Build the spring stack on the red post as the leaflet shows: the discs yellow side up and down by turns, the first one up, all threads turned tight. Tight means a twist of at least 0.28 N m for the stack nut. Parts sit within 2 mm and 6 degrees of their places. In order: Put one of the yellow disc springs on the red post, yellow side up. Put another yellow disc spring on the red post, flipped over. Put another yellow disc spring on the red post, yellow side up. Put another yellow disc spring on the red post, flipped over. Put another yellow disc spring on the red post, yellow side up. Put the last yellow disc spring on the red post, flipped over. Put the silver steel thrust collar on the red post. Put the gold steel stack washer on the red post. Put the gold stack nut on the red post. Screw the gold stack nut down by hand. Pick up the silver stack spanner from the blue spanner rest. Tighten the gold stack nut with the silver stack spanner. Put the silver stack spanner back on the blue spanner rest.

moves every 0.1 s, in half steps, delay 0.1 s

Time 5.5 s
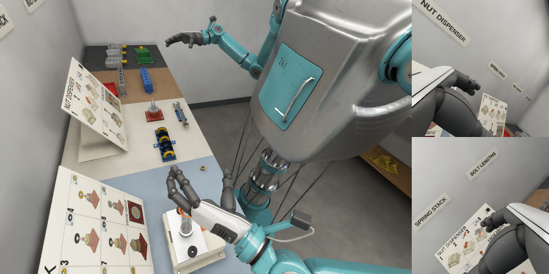C544 R477569467462514409409508540096t515488623i521606624m504606625e576586467 L506579303478506597596521521096t515512623i521394624m504394625e606561254

hold
B497496504
B489487513
B478476524
B469466534
B465460539
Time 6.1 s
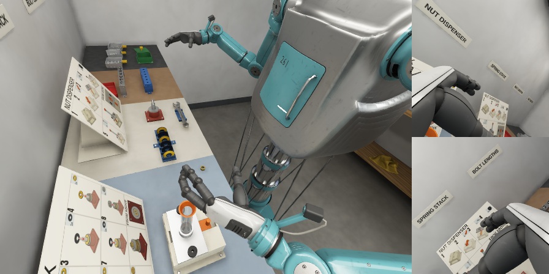C544 R476569469466515407407508535096t515488623i521606624m504606625e576586473 L514579306473505596595521525096t515512623i521394624m504394625e614561260

B465460539
B470465535
B477474527
B487486515
hold
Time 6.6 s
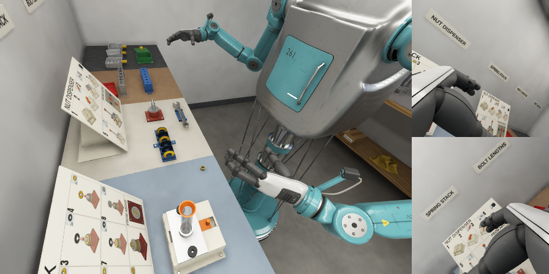C544 R478569476478514403403508523096t515488623i521606624m504606625e576586493 L535578319461506592590521537096t515512623i521394624m504394625e642561287

hold
hold
hold
hold
hold
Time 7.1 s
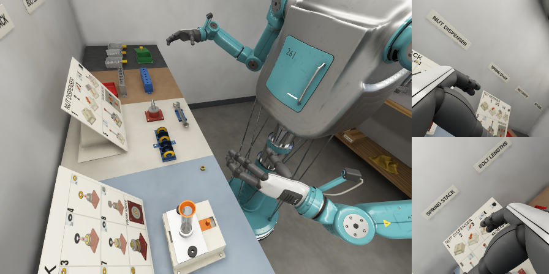C544 R478569475478514403403508523096t515488623i521606624m504606625e576586493 L535579319461506592590521537096t515512623i521394624m504394625e643561288

hold
hold
R500506500e501506502 L500506500e497500495
R500518502e503514505 L500518502e496506491
R500532500e504528507 L500532500e495516488
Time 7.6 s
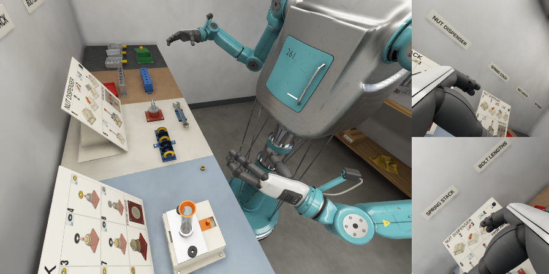C544 R478570476478514403403508523096t515488623i521606624m504606625e576586494 L535580319461506592590521537096t515512623i521394624m504394625e643561288

R498542500e503538505 L500542498e495526488
R500552500e503542503 L500552500e492534490
R500554500e504542501 L500554502e492536492
R500550500e504542501 L500550500e494536492
R500544500e501542502 L500544498e496536493
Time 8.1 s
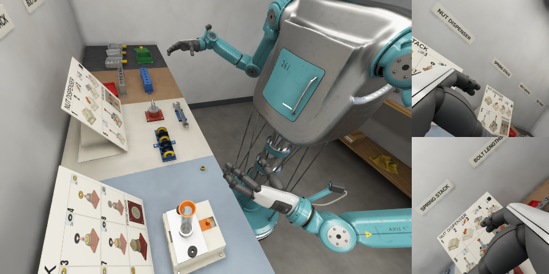C544 R478582476478514403403508523096t515488623i521606624m504606625e577595495 L535592319461506592590521537096t515512623i521394624m504394625e641568286

R500542500e501542502 L500542500e498536493
R500542500e500542502 L500542500e496536493
R500544500e500542502 L500544500e496536493
R500544500e500542502 L500544500e496536493
R500544500e500542502 L500544500e496536493
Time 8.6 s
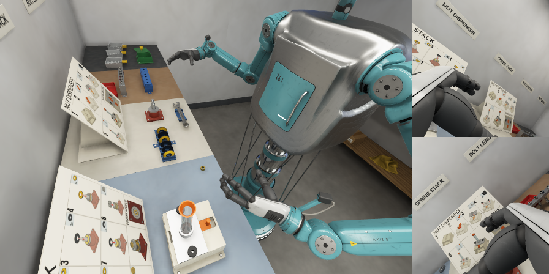C544 R478593475478514403403508523096t515488623i521606624m504606625e577606495 L535603319461506592590521537096t515512623i521394624m504394625e640578284

R500544500e500542502 L500546500e496536493
R500544500e500542500 L500544500e496536493
R500542500e500542502 L500542500e496536493
R500542500e500542502 L500542500e496534493
R500540500e500540502 L500540500e496532491
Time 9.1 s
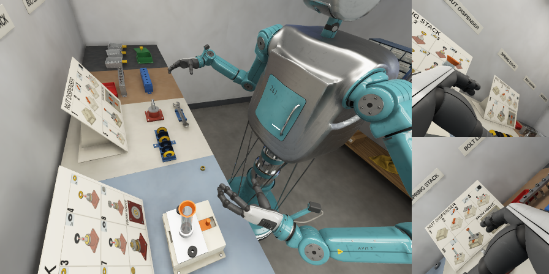C544 R478605476478514403403508523096t515488623i521606624m504606625e578617495 L535615319461506592590521537096t515512623i521394624m504394625e639587282

R500534500e499538504 L500532500e497526489
R500522500e500530506 L500522500e497518489
Le498506493
hold
R502500500
